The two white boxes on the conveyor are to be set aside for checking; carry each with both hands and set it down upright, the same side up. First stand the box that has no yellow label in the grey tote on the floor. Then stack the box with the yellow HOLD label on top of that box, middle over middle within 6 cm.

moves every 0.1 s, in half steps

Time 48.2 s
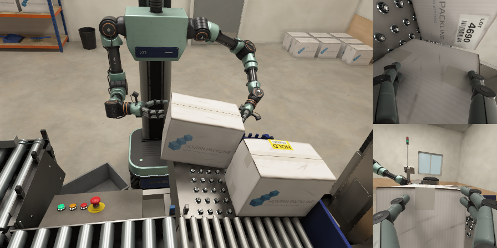C538 R484667487599486493492487401100t500440645i512558646m488558646e415691568 L577700500450532419509409459126t500575646i512426647m488426647e596645618

R520500502
R516502501 Lm500500499
R510506501
R504510501t500502501
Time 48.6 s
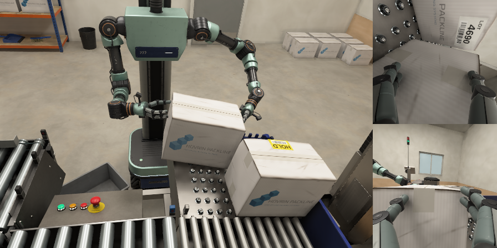C538 R487668488599486495493487401102t500439645i512558646m488558646e419691568 L578700500451532419509409459126t500575645i512426647m488426646e597645618

R500516500t500503501
R498518499 Lm500500501
R498518499t500503501
R500518500t500503501
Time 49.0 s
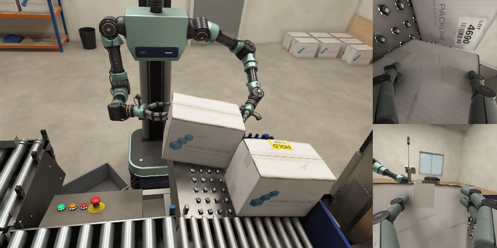C538 R486670487599486495493488401101t500440645i512558646m488558646e418691568 L578700500451532419509409459126t500575645i512426647m488426646e597645618

R500514500t500503501
hold
hold
R503496503483502501500
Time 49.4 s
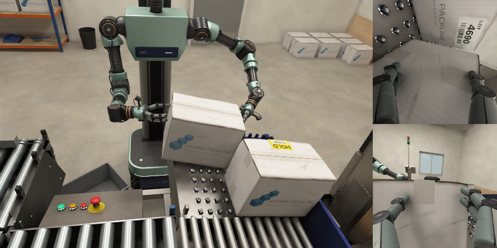C538 R486672487599486495493488401100t500441646i512558646m488558646e417691568 L578700500451532419509409459126t500575645i512426647m488426647e597645618

R505490504468498501500
R505486504463498499500
R505486504465498499500t500502500
R507484504465496499500
